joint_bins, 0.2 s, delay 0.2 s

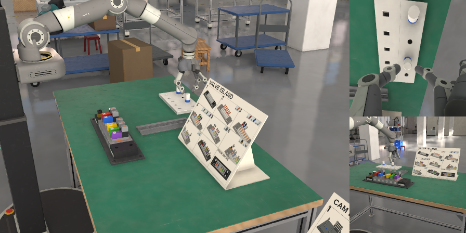R joints 1 69 -18 55 1 69 -34, 773 -119 87, -1 0 -100, 100 -7 -1, 36, tips 0 -31 176, 30 125 157, 0 29 178, -30 122 159. Torso joints 865. Base. Camera -180 -1741 809, 43 80 -42, 88 -47 0

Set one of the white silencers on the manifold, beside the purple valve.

128 130 128 127 129 126 129 37 128 128 128 128 128 128 128 126 128 128 128 128 128 128 128 128
